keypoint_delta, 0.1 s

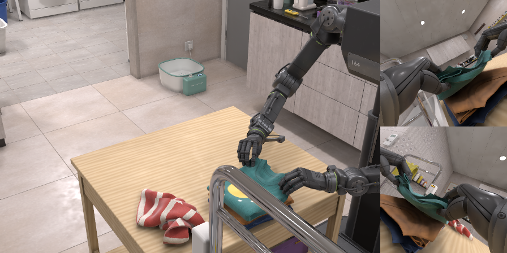R 189 869 1262, -19 59 -78, -32 -79 -52, 4, tips 15 33 104, 20 49 106, 3 49 105, -11 44 102, -23 45 92. L 272 869 1147, -81 59 7, 59 80 14, 4, tips 14 -31 105, 18 -49 106, 3 -47 106, -11 -42 103, -23 -42 92. Base. Camera 1776, 0 50 87, 100 1 0

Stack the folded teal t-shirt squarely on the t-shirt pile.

R506514504496494496499500501t501521490i497486494m501496498r500500500l500500500 L505513504495494497501500499t500488496i499509497m500505498r500501500l500500500 B500500500
